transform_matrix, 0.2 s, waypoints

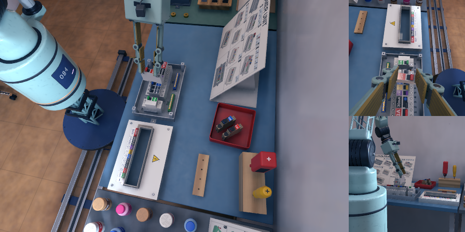R 593 -27 196, -5 -47 -88, -99 10 1, 44. Camera 838 -454 794, -17 38 -91, 97 20 -10
matrix: -0.084 -0.995 -0.054 0.593 -0.877 0.100 -0.469 -0.027 0.472 0.008 -0.881 0.196; gripper: 0.044

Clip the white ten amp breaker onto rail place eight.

matrix: -0.014 -1.000 -0.011 0.596 -0.868 0.018 -0.495 -0.066 0.496 0.003 -0.869 0.191; gripper: 0.035
